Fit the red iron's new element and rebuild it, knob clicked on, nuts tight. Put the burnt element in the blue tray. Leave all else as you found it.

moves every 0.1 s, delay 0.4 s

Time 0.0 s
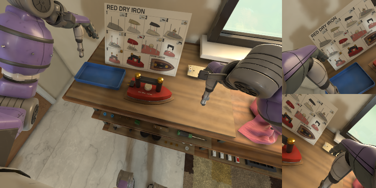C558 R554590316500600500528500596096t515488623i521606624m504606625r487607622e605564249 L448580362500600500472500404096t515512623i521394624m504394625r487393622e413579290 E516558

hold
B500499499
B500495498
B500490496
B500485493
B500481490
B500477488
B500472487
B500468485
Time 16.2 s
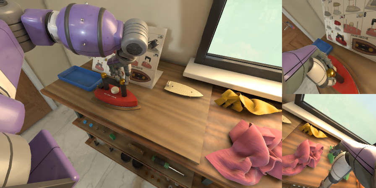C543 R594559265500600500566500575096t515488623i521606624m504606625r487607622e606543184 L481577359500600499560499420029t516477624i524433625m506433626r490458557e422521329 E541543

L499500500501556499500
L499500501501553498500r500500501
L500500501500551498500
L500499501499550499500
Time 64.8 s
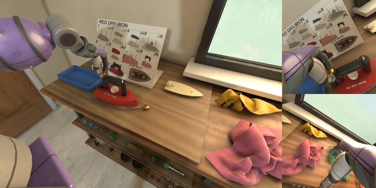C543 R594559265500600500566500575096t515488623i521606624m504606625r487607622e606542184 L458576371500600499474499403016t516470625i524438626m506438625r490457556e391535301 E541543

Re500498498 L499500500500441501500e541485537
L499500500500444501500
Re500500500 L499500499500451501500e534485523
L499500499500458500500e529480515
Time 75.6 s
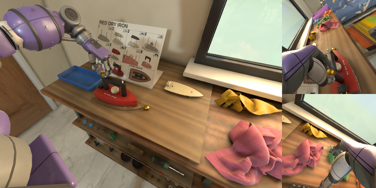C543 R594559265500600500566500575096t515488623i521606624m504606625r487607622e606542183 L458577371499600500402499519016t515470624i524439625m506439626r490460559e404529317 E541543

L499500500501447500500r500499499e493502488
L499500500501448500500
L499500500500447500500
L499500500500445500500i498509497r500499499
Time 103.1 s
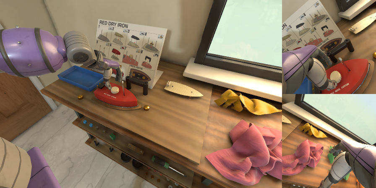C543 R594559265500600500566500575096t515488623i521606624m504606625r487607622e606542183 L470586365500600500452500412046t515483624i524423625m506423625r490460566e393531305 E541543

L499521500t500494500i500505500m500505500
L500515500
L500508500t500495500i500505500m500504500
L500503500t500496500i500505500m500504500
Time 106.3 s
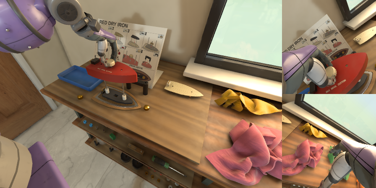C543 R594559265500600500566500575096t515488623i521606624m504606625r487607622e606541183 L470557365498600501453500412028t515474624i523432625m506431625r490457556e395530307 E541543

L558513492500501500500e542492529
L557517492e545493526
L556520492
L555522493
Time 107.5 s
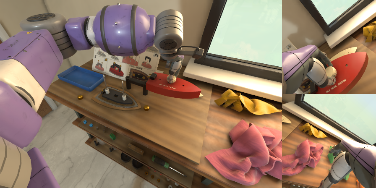C543 R594560265500600500566500575096t515488623i521606624m504606625r487607622e606542183 L532575356497600501452499412028t515474624i523432625m506431625r490457556e444528337 E541543

L500506500
hold
hold
L499507499501500501500
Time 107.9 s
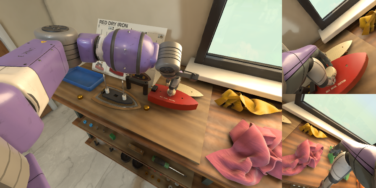C543 R594559265500600500566500575096t515488623i521606624m504606625r487607622e606542183 L533591356498600501452500412028t515474624i523432625m506431625r490457556e447533337 E541543

L499514499502500502500
L500515499
L500511500t501481495i499509498m500509497
L500507500t500493499i500503499m500503499
Lt500501500i500499500m500499500
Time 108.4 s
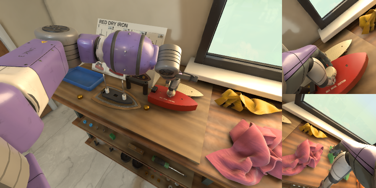C543 R594559265500600500566500575096t515488623i521606624m504606625r487607622e606542184 L533592356497600502452500412028t515474624i523432625m506431625r490457556e447534337 E541543

Lt500501500i500499500
Lt500501500i500498500m500498500
Lt500502500i500498500m500498500
Lt500506500i500494500m500494500r500501502
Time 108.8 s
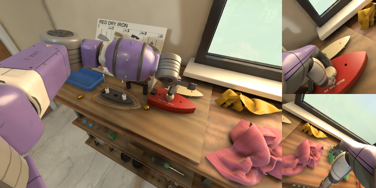C543 R594559265500600500566500575096t515488623i521606624m504606625r487607622e606542184 L533597356496600503452501412029t515475625i523432625m506431625r490457556e448536337 E541543

Lt500507500i500493500m500493500r500501505
Li500495500m500496500r500501505
Lr500501505
Lr500501505
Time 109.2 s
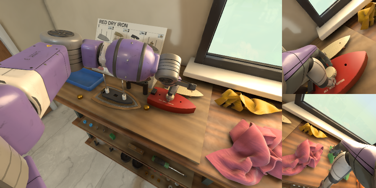C543 R594559265500600500566500575096t515488623i521606624m504606625r487607622e606542184 L533597356496600503452501412033t515477625i524429625m506428625r490457556e448536337 E541543

Lr500501505
hold
hold
L497483500499501499500t500496500i500503500m500503500
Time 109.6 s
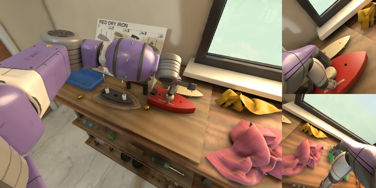C543 R594559265500600500566500575096t515488623i521606624m504606625r487607622e606542184 L533597356496600503452501412046t515484625i524423625m506423626r490459561e448536337 E541543

L493466501499503498500t500494500i500505500m500505500
L484454502498505496500i500505500m500505500
L476455502496506495500t500495500i500505500m501505500e462481491
L469456502495506495500i500501500m500502500
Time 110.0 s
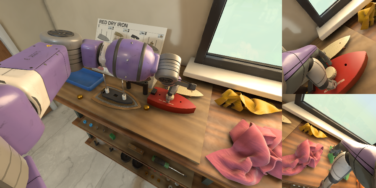C543 R594559265500600500566500575096t515488623i521606624m504606625r487607622e606542184 L533597356496600503452501412046t515484625i524423625m506423626r490460566e448536337 E541543

L464457503495506495500t501489497i500505499m500505498r500500499
L460462502495506495500t500497499i500501500m500502499r500500501
L459463503495507495500t501490497i499506499m500506498r500500499
L456468503495507495500t500504501i500500501m500499501r500500501
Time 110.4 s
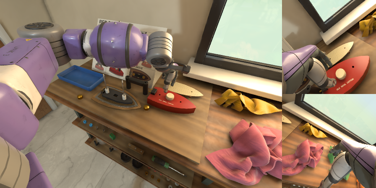C543 R594559265500600500566500575096t515488623i521606624m504606625r487607622e606542183 L527582356501600500447500415035t515478625i524428625m506428626r490460566e437531335 E541543

L453472504495506495500t500497500i500502500m500501500r500500499
L450482504495506495500t499506502i501498501m500497502r500500501
L448492504495506495500i500499500m500499501e463506467
L452512503495507495500e467508468
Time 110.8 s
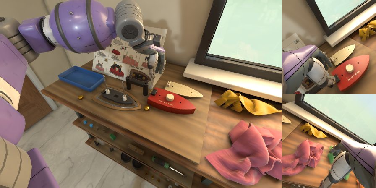C543 R594560265500600500566500575096t515488623i521606624m504606625r487607622e606543183 L512566357508599493439499421024t515471623i523432625m506432624r490460566e419528328 E541543

L461530503495507495500e474508472
L475545503496506495500e483505480
L486552502496505495500e491504490
L495555501497504497500e498503498
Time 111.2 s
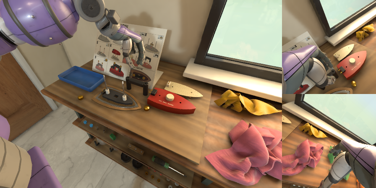C543 R594560265500600500566500575096t515488623i521606624m504606625r487607622e606542183 L492558358514598486432499426027t515473624i524432626m506432625r490460566e403528316 E541543

L498552500e502502503
L500545500e503501505
L500531500e503501505
L500517499e502501503
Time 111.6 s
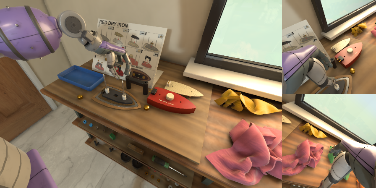C543 R594559265500600500566500575096t515488623i521606624m504606625r487607622e606542184 L481573359520595478426500433028t515475625i523432625m506432626r490460566e395530307 E541543

Le500500501
L500500500
hold
hold
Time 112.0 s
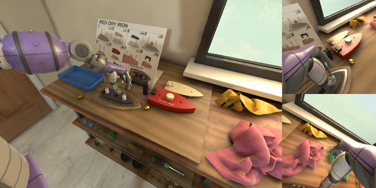C543 R594559265500600500566500575096t515488623i521606624m504606625r487607622e606542183 L480591359521595476425500434028t515475625i523432625m506432626r490460566e396530309 E541543

L500500500
L500505500
L500515500
L500521500t500494500i500505500m500506500
L500518500
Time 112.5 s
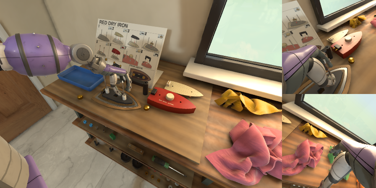C543 R594559265500600500566500575096t515488623i521606624m504606625r487607622e606542183 L480592359521595477425500434028t515475625i523432625m506432626r490460566e396530309 E541543

L500512499t500494500i500505500m500506500
Lt500495500i500505500m500506500
Lt500495500i500505500m500506500
Lt500495500i500505500m500506500
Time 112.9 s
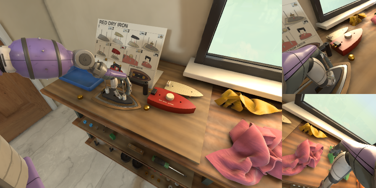C543 R594559265500600500566500575096t515488623i521606624m504606625r487607622e606542183 L480599359520595476425500434024t515473625i523434626m506434626r490460566e397531310 E541543

Lt500500499i500506500m500500499
Lt500500499i500506500
hold
Lt501492499i500501499m500506499r500500499
